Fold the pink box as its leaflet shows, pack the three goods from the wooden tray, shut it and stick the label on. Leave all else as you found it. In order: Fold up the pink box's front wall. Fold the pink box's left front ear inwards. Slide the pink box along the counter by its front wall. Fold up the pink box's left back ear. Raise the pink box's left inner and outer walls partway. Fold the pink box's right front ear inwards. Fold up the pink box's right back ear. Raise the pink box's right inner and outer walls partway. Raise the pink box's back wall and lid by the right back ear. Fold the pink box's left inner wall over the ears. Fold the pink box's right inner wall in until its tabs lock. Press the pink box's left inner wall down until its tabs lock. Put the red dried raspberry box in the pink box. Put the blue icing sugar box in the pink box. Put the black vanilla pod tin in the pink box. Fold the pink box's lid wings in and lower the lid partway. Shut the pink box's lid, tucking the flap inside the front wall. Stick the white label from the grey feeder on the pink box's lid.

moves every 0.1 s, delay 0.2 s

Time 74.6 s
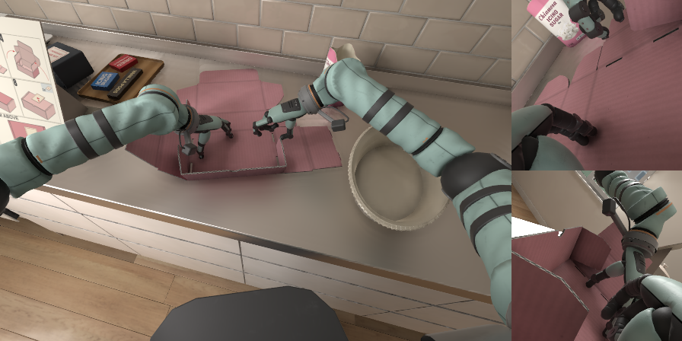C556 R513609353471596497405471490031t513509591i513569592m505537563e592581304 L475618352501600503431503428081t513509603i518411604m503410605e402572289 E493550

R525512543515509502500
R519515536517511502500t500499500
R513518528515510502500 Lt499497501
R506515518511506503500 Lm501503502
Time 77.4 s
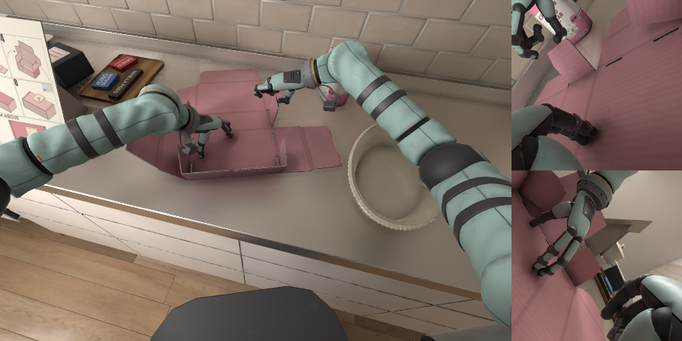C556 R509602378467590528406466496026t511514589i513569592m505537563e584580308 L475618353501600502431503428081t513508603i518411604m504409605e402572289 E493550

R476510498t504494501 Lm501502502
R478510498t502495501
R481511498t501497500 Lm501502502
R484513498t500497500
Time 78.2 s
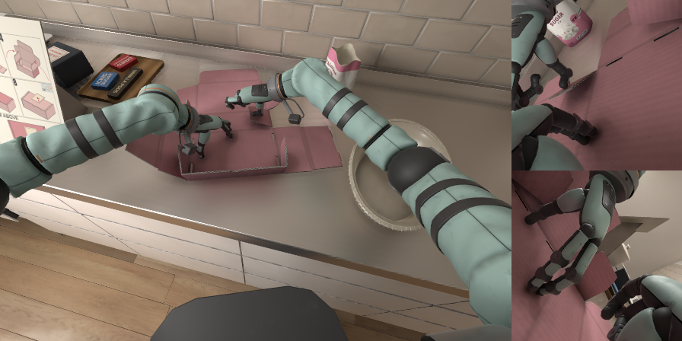C556 R492611375466590528406466497033t515507591i513569592m505537563e572584309 L476618352501600502431503428081t514508602i518411604m504410605e402572289 E493550

Rt498501500 Lm500503502
hold
Rt499502499
hold
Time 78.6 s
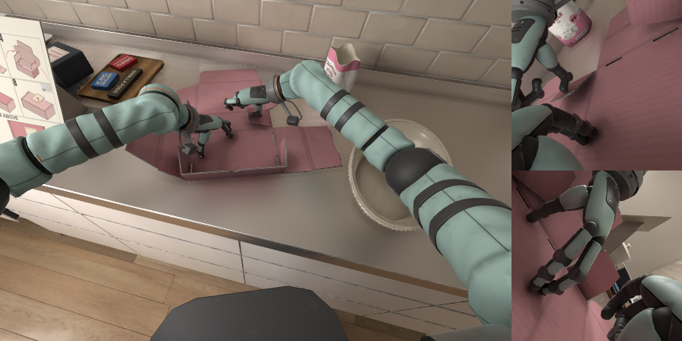C556 R492612375466590528406466497032t513508591i513569592m505537563e571585309 L476618352501600502431502428081t513508602i518411604m504410605e402572289 E493550

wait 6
Rt500499500
hold
hold
Lm500504502
R510494501
R528480502
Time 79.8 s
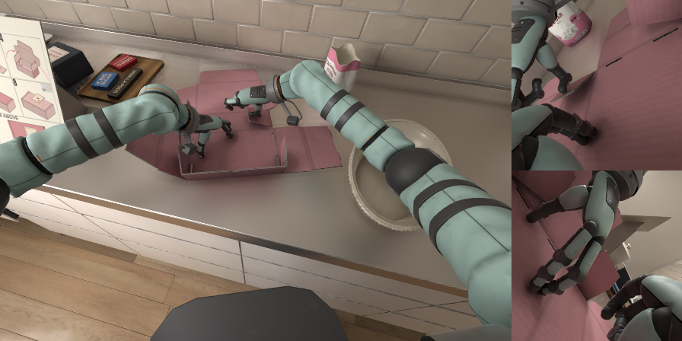C556 R492612375466590528406466497031t512509591i513569592m505537563e572585309 L476618352501600502431503428081t513508602i518411604m504410605e402572289 E493550

R543475499499499500500
R551481492
R553491486497496499500 Lt500498501
R553502483492492498500
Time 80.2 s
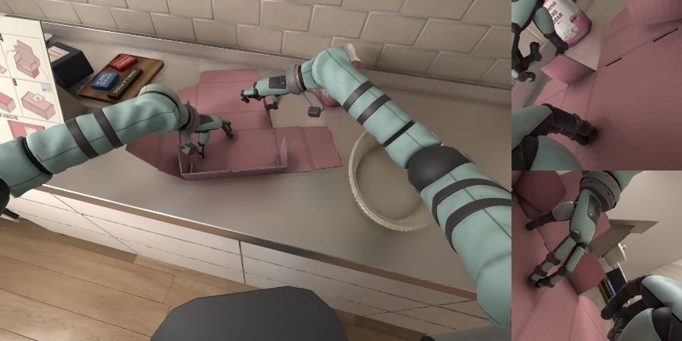C556 R505604375466590528406466497031t512509591i513569592m505537563e580583308 L476618352501600502431503428081t513508602i518411604m503410605e402572289 E493550

R552509483489489498500 Lm501504502
R551511482488488497500
R550513481488487497500 Lt501497500
R548515482488487497500
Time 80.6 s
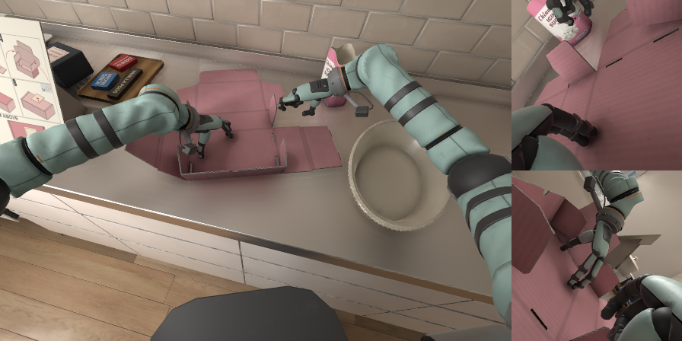C556 R528605367466593513406468489031t512509591i513569592m505537563e594581302 L476618352501600502431503428081t513509603i518411604m503411605e402572289 E493550

R541519485491490497500
R528527491495495498500 Lm501503502
R515528495497498500500
R505518498498499502500
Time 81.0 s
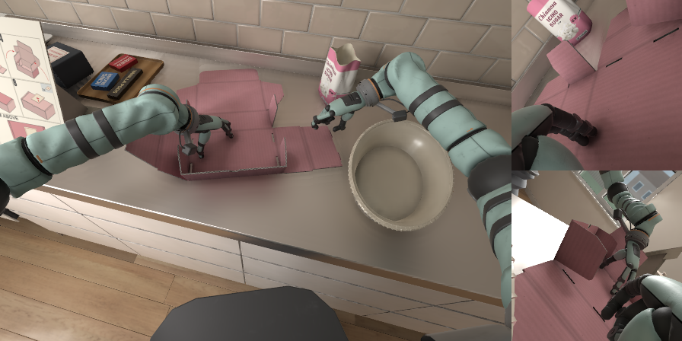C556 R548613359469595495407469479031t512509591i513569592m505537563e600578300 L476618352501600503431503428081t513509602i518411604m503410605e402572289 E493550

R499508500499500502500
R495502500499500501500
R493502500
R492502500 Lm501503501
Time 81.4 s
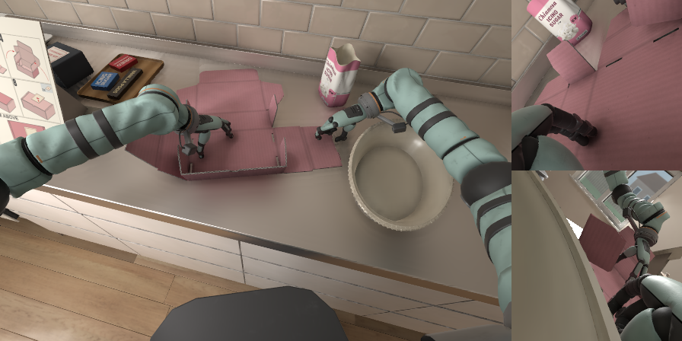C556 R550620358467594493408466479031t512509591i513569592m505537563e599581299 L475618352501600503431503428081t513509602i518411604m503410605e402572289 E493550

R493501500500500501500t501500500
R494500500500500502500
R495499500499500504500
R496497500498500506500t500503500
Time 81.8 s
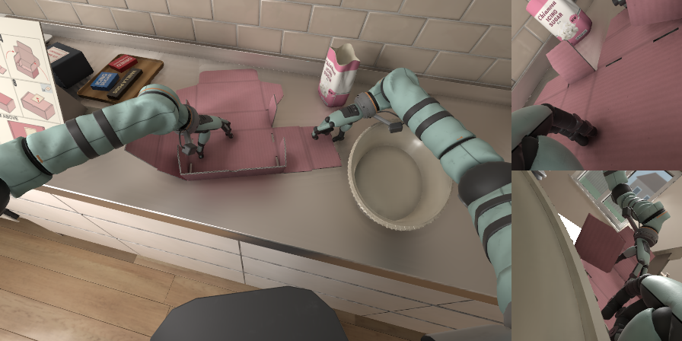C556 R547619358467594493408466479033t513507591i513569592m505537563e598582299 L475618352501600502431502428081t513509602i518411604m503411605e402572289 E493550

R496496499498500507500 Lm502502502
R496494499498500508500t499504499
R496493500498500508500e494506501 Lt502497501
R494491500t499506498e495506501
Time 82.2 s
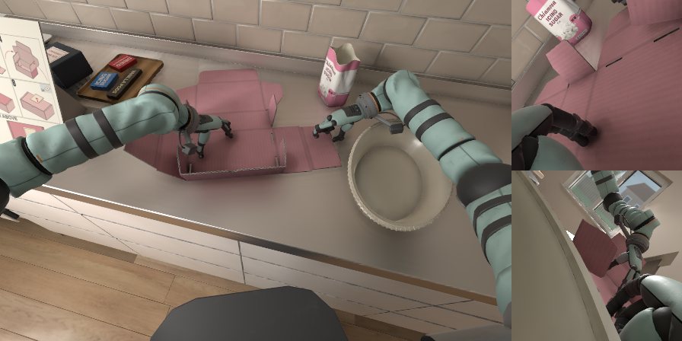C556 R547618357459591491411458479034t513506592i513569592m505537563e597582299 L475618352501600502431502428081t513509602i518411604m503411605e401572289 E493550

R491488499t499506498e497504500 Lm502501503
R489485498e497502501
R487484499t498507498e498500502 Lm502499502
R485484499500499500500t498506498
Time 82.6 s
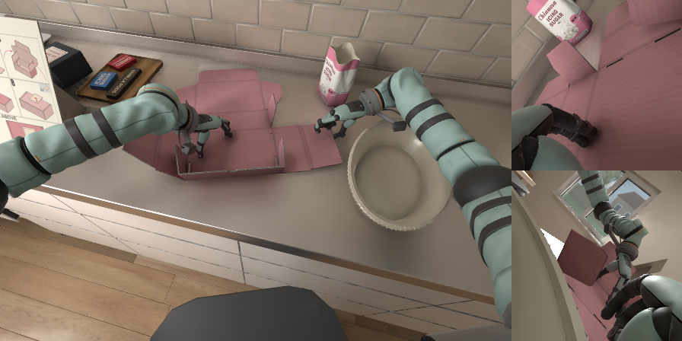C556 R546613357455589490414454480033t514507592i513569592m505537563e596584298 L475618352501600503431503428081t513509603i518411604m503412605e401572288 E493550

R482485499500499499500 Lm503499501
R479487498500500499500 Lm503498501
R487497499500500499500t497503499
R506514501500499498500
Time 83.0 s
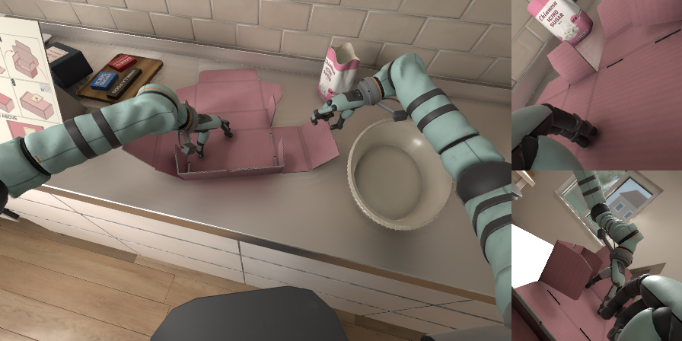C556 R542606357457590491413456480029t514511590i513569592m505537563e597582300 L475618352501600503431503428081t513508603i518411604m503412606e401572289 E493550

R518527503500499496500t498500500 Lt502499500m503498501
R518532503501500495500t498499500
R509526502501500496500t498498500
R498515500t500497501
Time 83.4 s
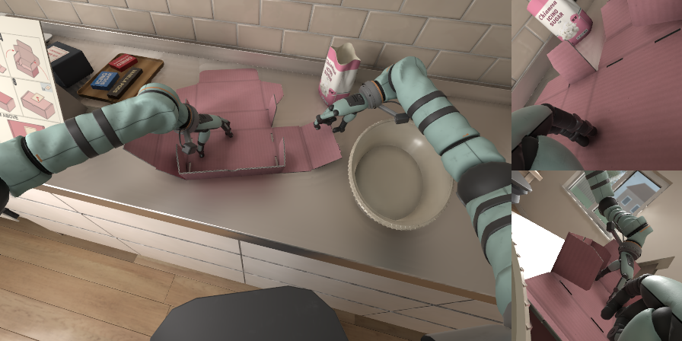C556 R547612358462592491410461479027t512513590i513569592m505537563e598582299 L475618352501600503431503428081t513507603i518411604m503411606e402572289 E493550

R489506499t501497501
R482500498500500502500t502498501
R480493498499500505500
R481485499498500508500t501499500 Lm502498500
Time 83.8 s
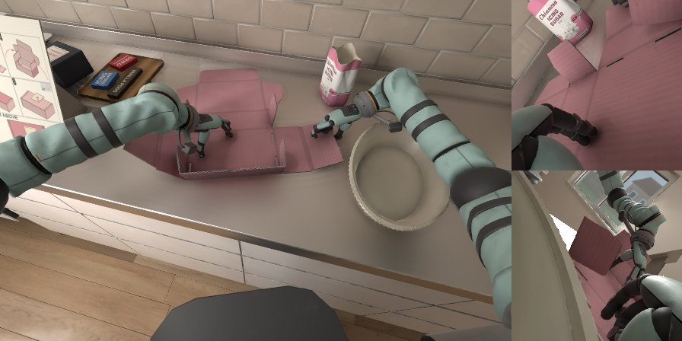C556 R545618357464593492410463479030t512510591i513569592m505537563e597584299 L475618352501600503431503428081t514507603i518411604m504411606e402572289 E493550

R482480499498500509500
R482478499498500508500t499500500 Lt501499500
R481476499 Lm502497501
R480473498
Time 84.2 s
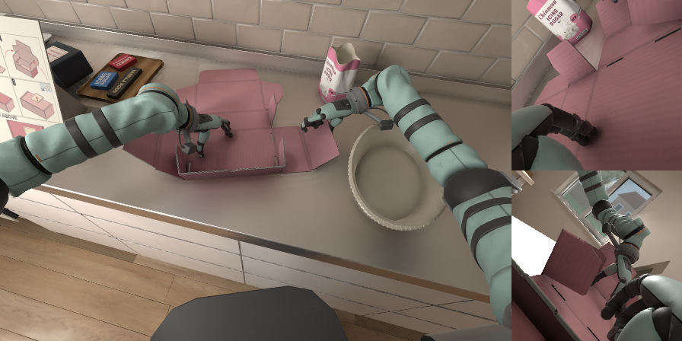C556 R537611356454588490414453480032t514509591i513569592m505537563e594586299 L475618352501600502431502428081t514507603i518411604m504411605e402572289 E493550

R478472498500500497500
R474472498502500490500 Lt500499500
R469475497503499487500t499501499
R464478496502500489500
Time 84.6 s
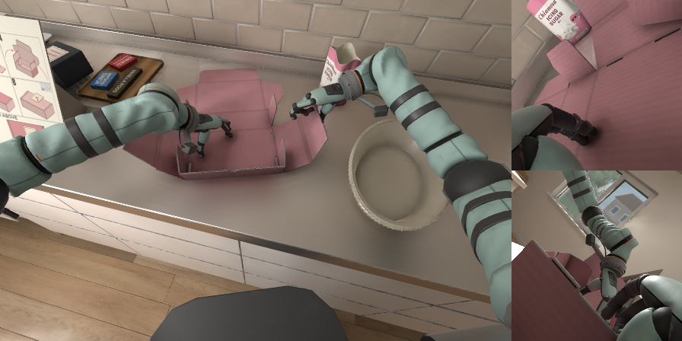C556 R528600355456589490413455480032t513509591i513569592m505537563e594583301 L475618352501600502431502428081t514507603i518411604m504411605e402572289 E493550

R462481497502500493500
R463485497501500497500t500501499
R466491497 Lm501497501
R471496497
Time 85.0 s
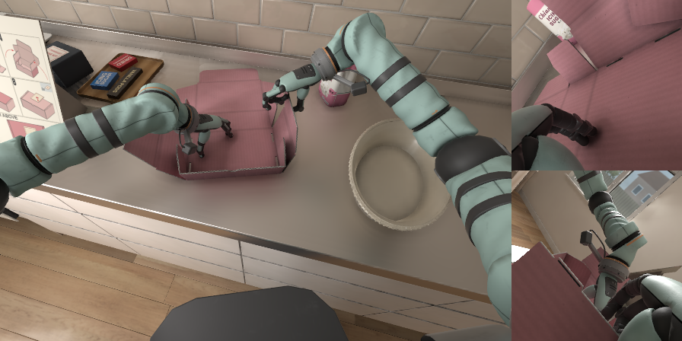C556 R513591354470595493407469478032t512509591i513569592m505537563e588576308 L475618352501600502431502428081t514507602i518411604m504411605e402572289 E493550

R480499498
hold
R499500500
hold
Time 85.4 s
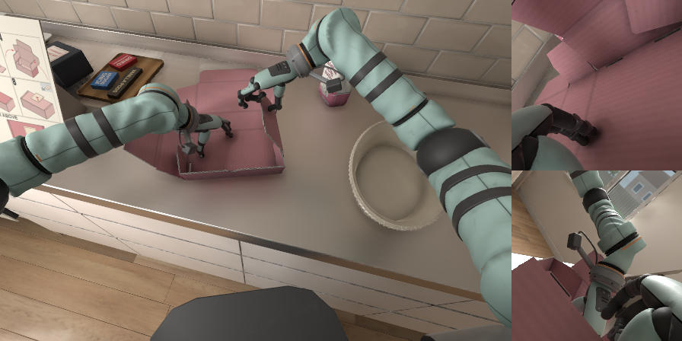C556 R502589352470595493407470478030t512510591i513569592m505537563e581575311 L476618352501600502431502428081t514507602i518411604m504410605e402572289 E493550

hold
hold
Rt501499500
Lm502496501
hold
Rt500499500
Rt500499500 Lt500499500
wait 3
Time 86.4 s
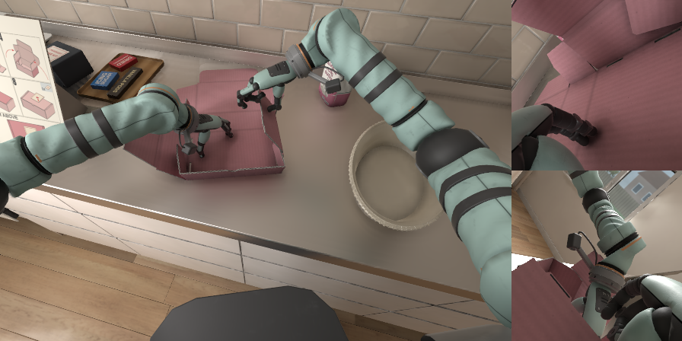C556 R502589352470595493407469478031t513509591i513569592m505537563e581575311 L476618352501600502431503428081t513507602i518411604m504410606e402572289 E493550

R512491502 Lm501497500
R524482503
R524476503
R519476506i500497500 Lt499499500
R510487522500501499500i501492500
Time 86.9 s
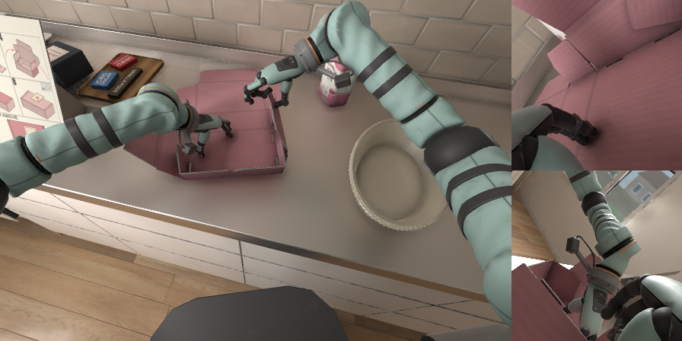C556 R507585353470595493407469478032t513509591i513569592m505537563e585573311 L476618352501600502431503428081t514507602i518411604m504410605e402572289 E493550

R502501539502502497500t500503500i500498500m500500499
R499513541506504492500t501510499i501494498m500500498
R500520536510508488500t501505500i501496500m499500500
R502525529513511484500t501505500i501495500
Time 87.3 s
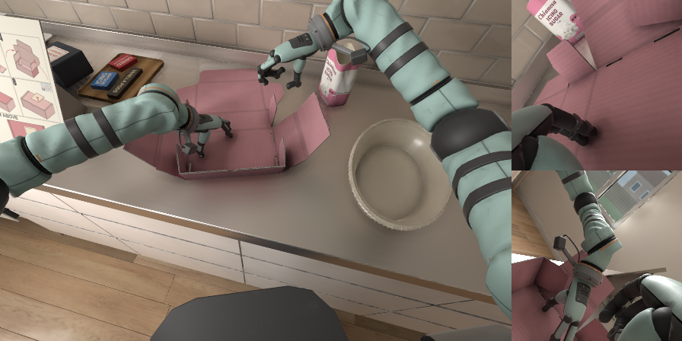C556 R512580362472596495407471479029t513509591i513564592m505537563e581566314 L475618352501600502431502428081t513507602i518411604m503410605e402572289 E493550

R503528525514512481500i500497501m500500501
R503530522515512481500t500502500
R502531519514511483500t500502500 Lm502497501
R500533513509508489500t500503500
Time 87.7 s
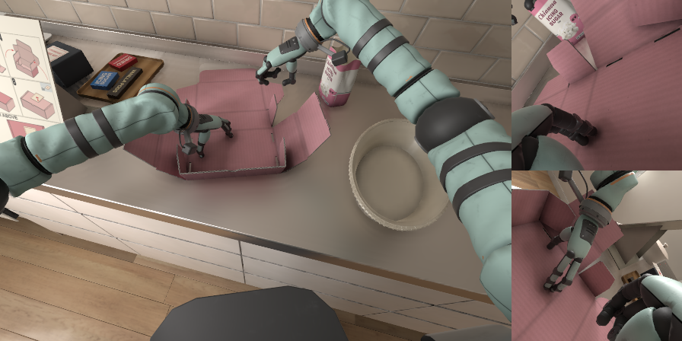C556 R513590376495599514401496490020t514516591i514560591m505537562e576564316 L475618352501600502431502428081t513507602i518411604m503410605e402572289 E493550

R498534506505504495500t500504498i501494498m500500499
R494525502t500501500i500498500m500499500
R490514500t501504500i501495500m500499500
R489506500i501496501m500500501
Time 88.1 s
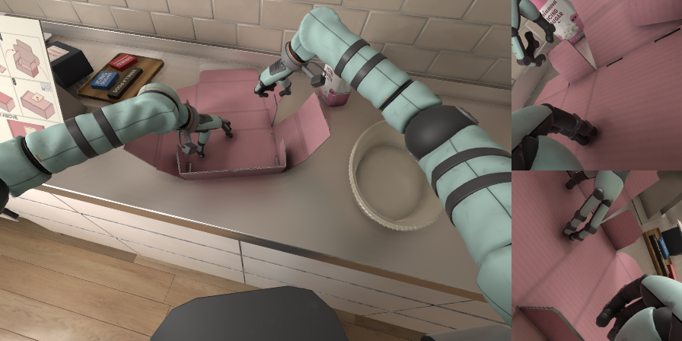C556 R514605382514595527401514503016t514519591i514558591m505537562e574569315 L476618352501600502431502428081t513507602i518411604m504410605e402572289 E493550

R491502500t501504500
Rt500503500i500495500
R499500500t500504500i500495500
Ri500495500
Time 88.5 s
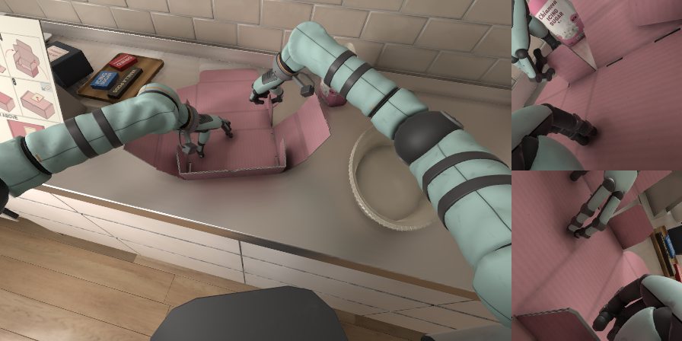C556 R509609382514595528401514503009t514523591i515553592m505536563e570571315 L476618352501600502431502428081t513507602i518411604m504410605e402572289 E493550

Rt500503500i500495500
Rt500503500i501495500
Rt500503500i501495500
Rt501502498i501497498m500500499
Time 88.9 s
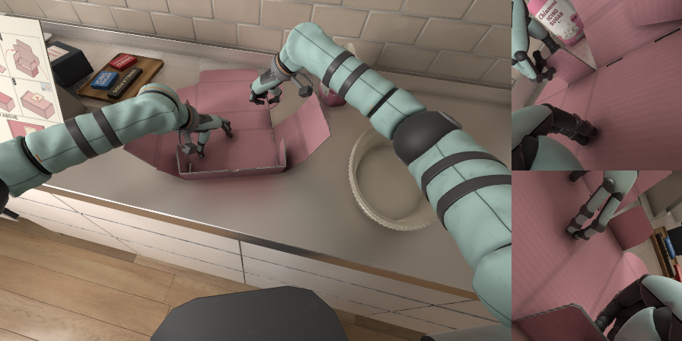C556 R509609382514595528401514503003t514526591i515547592m505536563e570571315 L476618352501600502431502428081t513507602i518411604m504410605e402572289 E493550

Rt501508495i501494494m500500497
Rt502513492i502490491
Rt502514492i503490493m500500497
Rt502516491i502488493m500500497 Lm501497501
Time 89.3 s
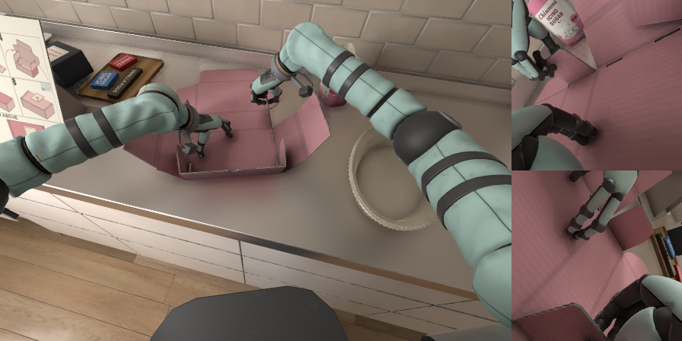C556 R509609382514595528401514503000t515528590i516542590m505537562e570571315 L476618352501600502431502428081t513507602i518411604m504410605e402572289 E493550

hold
Rt502517491i503487492m500500497
hold
R501500501t502517490m500500497 Lm501498501
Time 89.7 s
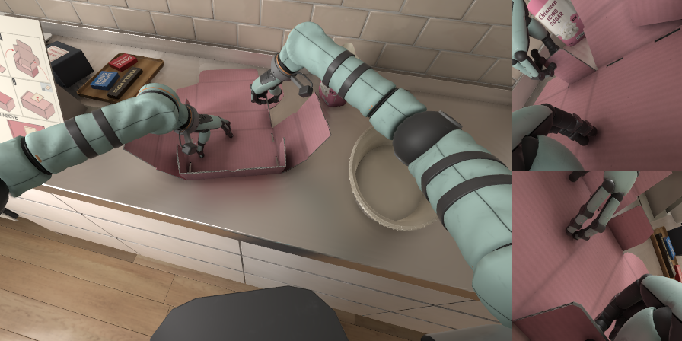C556 R509609382514595528401514503000t515529590i517541590m505537559e570571315 L476618352501600502431503428081t513507602i518411604m504410605e402572289 E493550

hold
hold
Ri503487490m500500498
hold
hold
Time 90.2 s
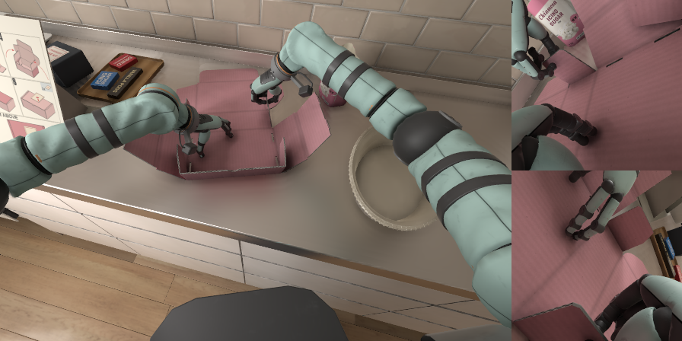C556 R509608382514595528401514503000t515529591i516541590m505537554e570571315 L476618352501600502431503428081t513507602i518411604m503410605e402572289 E493550

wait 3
R502498498499500500500
R502496494498500499500
R502494490497500499500t502515491i502488492m500501499
R502493487496501500500t502513493i502490493
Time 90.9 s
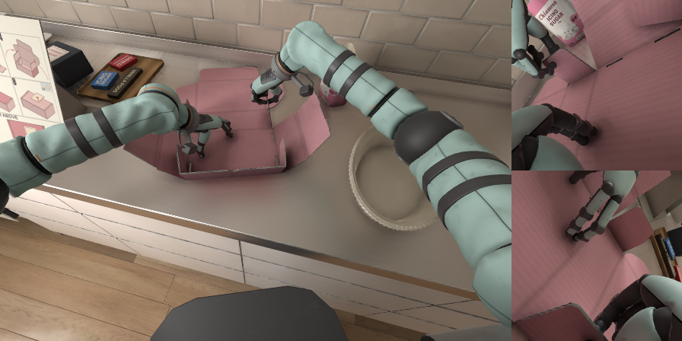C556 R509608381514595527401514503000t514529591i516541590m505537554e571570315 L476618352501600502431503428081t513507602i518411604m503410605e402572289 E493550

R502494484494501500500t503514491i503489491 Lm501498501
R502495482492500499500t503515490i503487489
R502497480491499499500t503516490
R503500479490500499500
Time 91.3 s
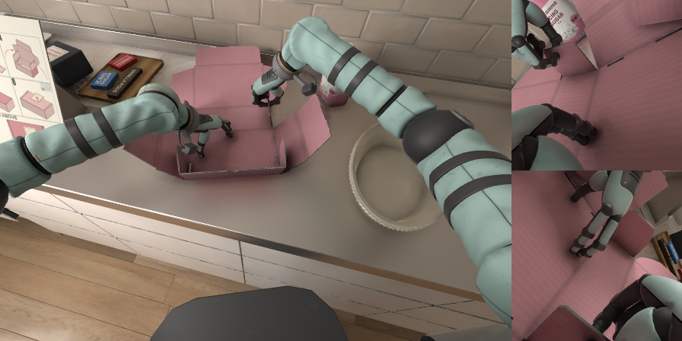C556 R510605374515597520401515502000t514530590i516541591m505538553e574570315 L476618352501600502431503428081t513507602i518411604m504410605e402572288 E493550

R503503479488500499500i504486488
R502506480488500499500 Lm500498501
R502509482488500499500
R502511484488500499500
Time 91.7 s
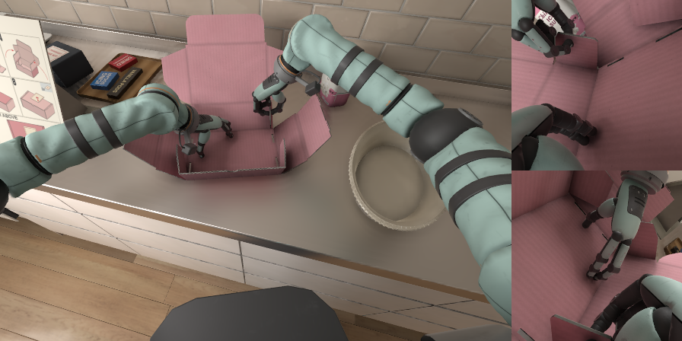C556 R510605365517598505401517500000t514530590i516542591m505538553e576569315 L476618352501600502431503428081t513507602i518411604m504410605e402572289 E493550

R502512486488500499500 Lm500498501
R502512488489500499500
R502512491491499499500
R501511493492499499500
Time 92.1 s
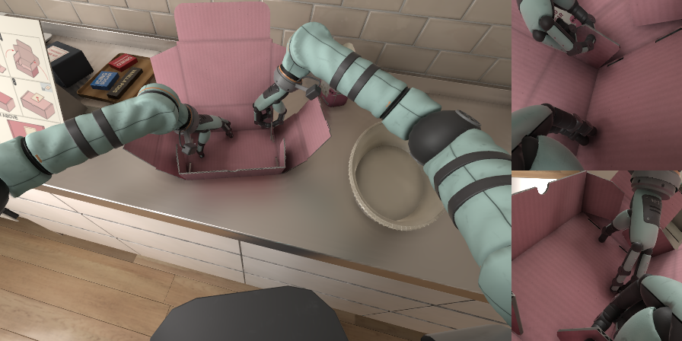C556 R511609358518598489402518497000t515530590i516541591m506539552e576569315 L476618352501600502431503428081t513507602i518411604m504410605e402572289 E493550

R501509496 Lm500498501
R500507499498500500500
hold
Lm500498501
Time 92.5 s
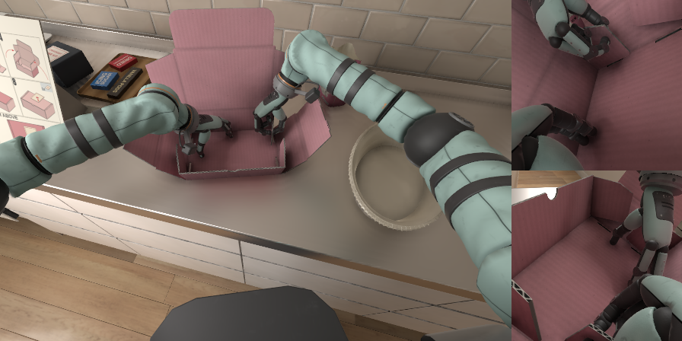C556 R511612355519596481402518495000t516529590i516541590m506538553e574571315 L476618352501600502431503428081t513507602i518411604m504410605e402572289 E493550

Lt501499500
R501503501499500499500
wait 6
Lt501499501m500499501
hold
Lt502499501
hold
hold
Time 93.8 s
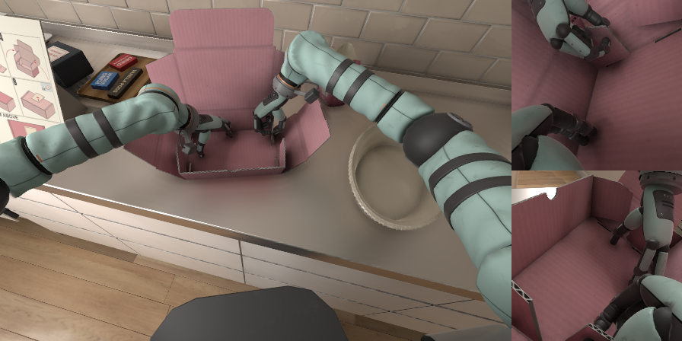C556 R511612356519596481402519495000t516529590i516541590m506538553e574571315 L476618352501600502431503428081t513507602i518411604m503410605e402572289 E493550

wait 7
Lt502500500
hold
Rt500516491
L500509499m500498500
R501505501 L498490497t503500500
R501506501 L495466493t503500500
R501505499 L488449489t499502501m500501500
L479447483t498503501m500502500
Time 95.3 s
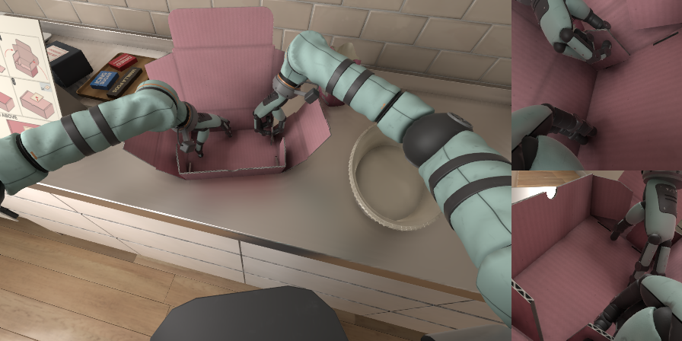C556 R511613355519596480402518495000t516529590i517541589m506538553e574571314 L475614351500600501431501428081t515507602i518411604m503408605e401570288 E493550

L473449480t498503501
L469452480
L466457480t499501500
L462464480499499500500
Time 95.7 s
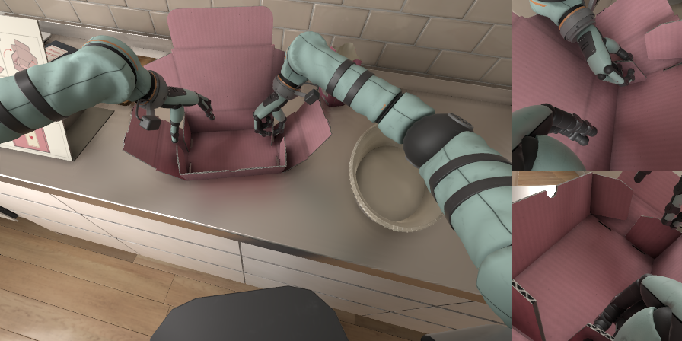C556 R511613355519596480402519495000t516529590i517541589m506538553e574571313 L465592343500600501431501428081t514510603i518411604m503410605e391557284 E493550

L456476480499498500500
L450488480499498500500
L446496481499498500500
L445500481499497500500
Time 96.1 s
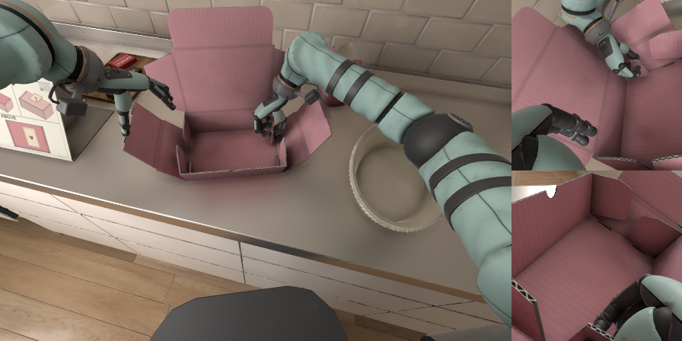C556 R511613355519596480402519495000t516529590i517541589m506538553e574571313 L447580335500600501432501426081t513511603i518411604m503410605e379546271 E493550

L452507483500497501500
L463517485500497501500
L484525489500496500500
L506529494500495500500
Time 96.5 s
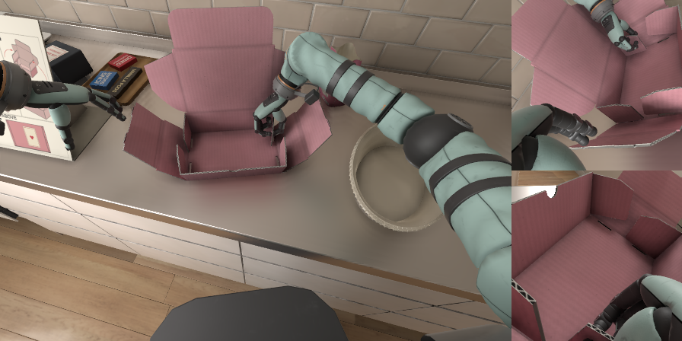C556 R512613355519596480402519495000t516529590i517541589m506538553e575571314 L425582327500600501435501424081t513511603i518411604m503410605e370542251 E493550

L523521497500491500500
L532507498500487500500
L535499498501485500500
L536498499501484500500
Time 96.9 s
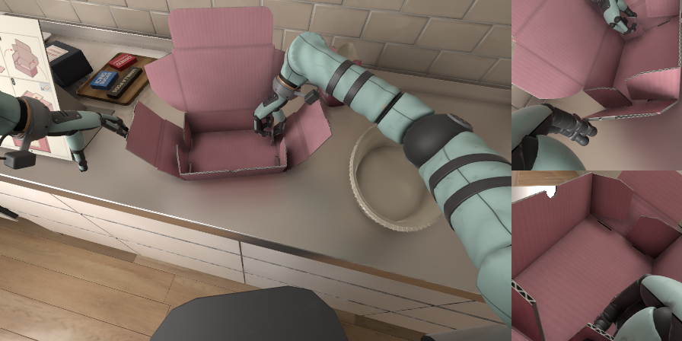C556 R511613355519596480402519495000t516529590i517541589m506538553e575571314 L429593325501600501445501417081t513511603i518411604m503410605e369544248 E493550

L535499499502483499500
L534500498504482498500
L531503498507481498500
L527507499509480499500
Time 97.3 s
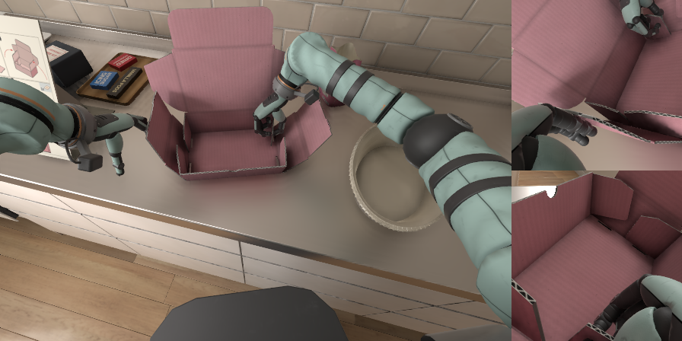C556 R511613355519596480402519495000t516529590i517541589m506538553e574571314 L444593325501600504467504406081t513511603i518411604m503410605e373548259 E493550

L525509499511478499500
L525510499512478498500
L524512500517481499500
L521514501521485502500t500498501i500502501m500502500
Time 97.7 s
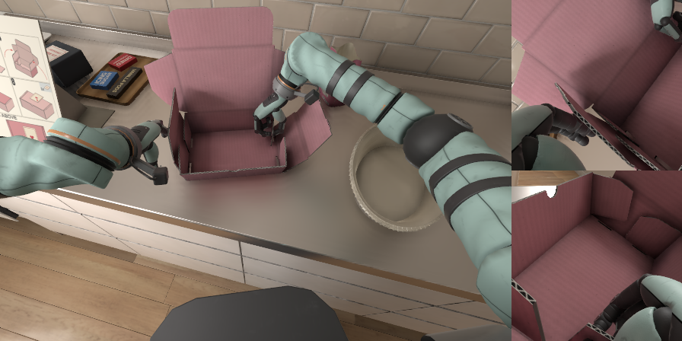C556 R511613355519596480402519495000t516529590i517541589m506538553e574571314 L456596325499598519499519402081t513511603i517411604m503410605e381557273 E493550

L515510501516490502500t500496501i500505501
L507504501508494501500t500490503i501510503m500504501
L502502502504496501500t500479504i502516503m500507501
L500502503503498501500t501468502i502523502m500512500
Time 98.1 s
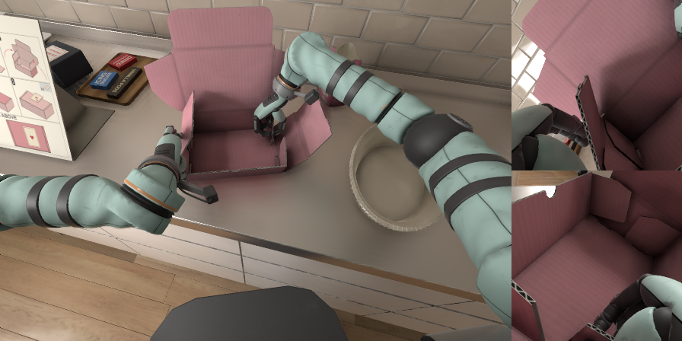C556 R511613355519596480402519495000t516529590i517541589m506538553e574571314 L463600327493590543517543412081t513509604i515413605m503412605e395574282 E493550

L500502503502499502500t501468500i501524501m500511500
L500502502503499502500t501474497i501523499m500510499
L501503502503499501500t501484496
L501503503503499502500t501482494i501523497m500513499
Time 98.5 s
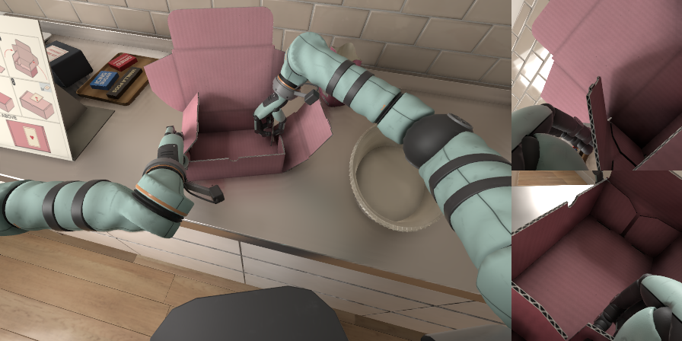C556 R511613355519596480402519495000t516529590i517541589m506538553e574571314 L463599328490587548520549415045t513483607i515426607m503424606e398577282 E493550

L500503504504498502500t501489496i502518497m500509500
L501503504504498502500t501503499i501505499m500501500
L501503503500500501500t501515499i501493499m500492500
L502503503495502499500t502516499i502490499m500491500
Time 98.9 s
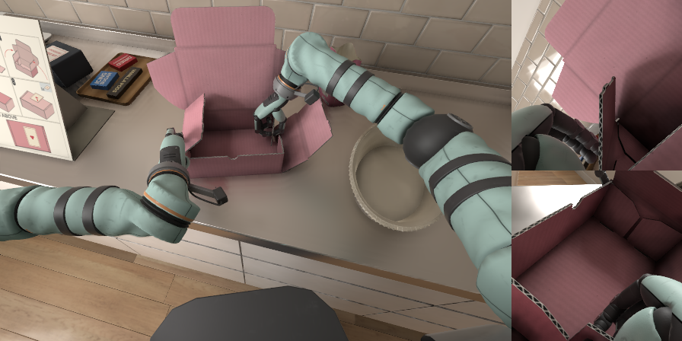C556 R512613355519596480402519495000t516529590i517541589m506538553e574571314 L463600330486583555521556420031t511479605i515435606m504435605e399580282 E493550

L502503502t501515499i502489499
L501502500497501500500t500507499i503493499
Lt500502500i503496500
hold
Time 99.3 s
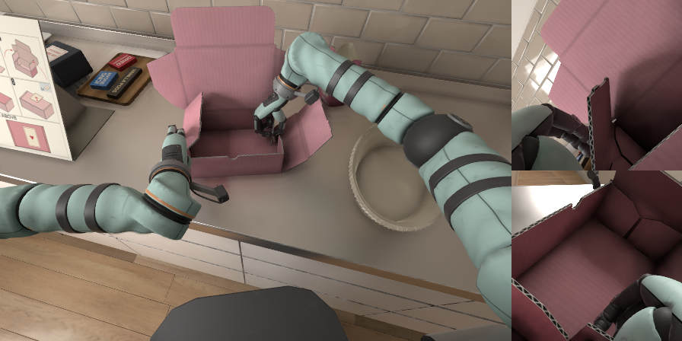C556 R511613355519596480402519495000t516529590i517541589m506538553e574571314 L463600330488584553521554419057t513496604i515425605m503426605e399579282 E493550

Rt499517491i503487490 Li504500500
L499502502t500499500i504502500
L499502505498500501500t500497500i503503501m500502500
L500503505492501499500i501504501m500501500e498487505
L502505503486503497500t501488500i500510501m500504500
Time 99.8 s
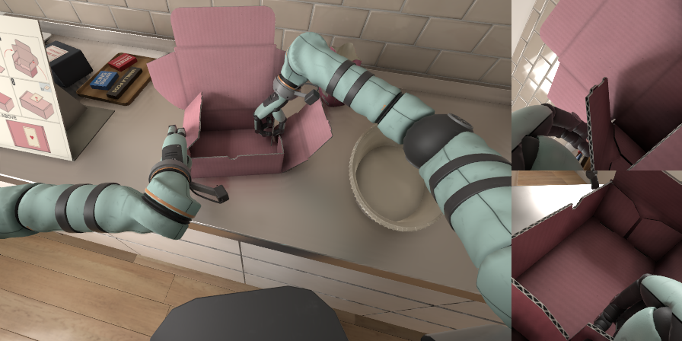C556 R512613355519596480402519495000t516529590i517541589m506538553e574571314 L463600330488584553521554418059t513496604i517422604m503426605e399579283 E493550

L501505503482504497500t501477497i499519499m500508499
L500506503480504497500t502469494i500526498m500511499
L499506501486502497500t500505500i500505500m500501500
Lt500508501m500501501
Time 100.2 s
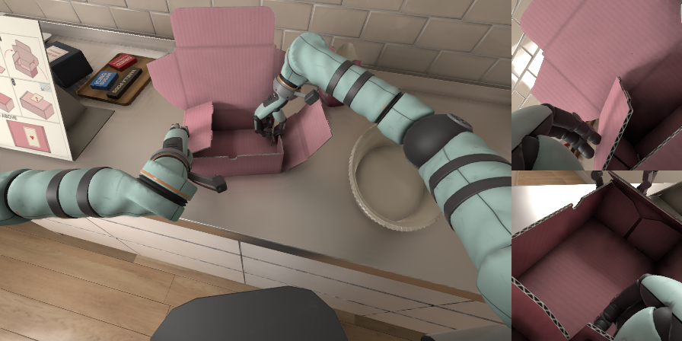C556 R511613355519596480402519495000t516529590i517541589m506538553e574571314 L464601332492591540519540411047t513487604i518425605m503429605e398573285 E493550

L498507501496500500500t501510500m500502501
Lt500506500i500496500
Lt500501500i500497501
Lm501502502
